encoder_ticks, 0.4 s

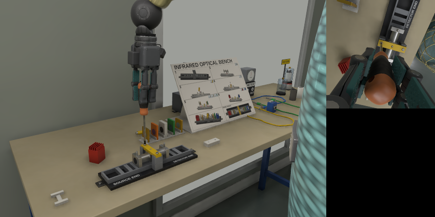R joints 154 25 -1 123 144 33 137, 601 -343 224, 2 6 -100, -88 47 0, 30. Torso joints 777. Camera 213 299 433, 43 -85 -32, -89 -45 0
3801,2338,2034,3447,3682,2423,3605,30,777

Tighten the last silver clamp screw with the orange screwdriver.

3834,2396,2074,3449,3608,2496,3432,21,777
